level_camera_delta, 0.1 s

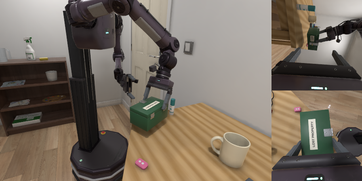R 91 306 625, -29 90 -33, -74 1 68, 100. L -11 311 833, 39 1 -92, 1 -100 -1, 110. Camera 1233, 1 36 93, 100 -2 0

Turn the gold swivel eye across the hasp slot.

R504500475499482500488 L500500500500500500500
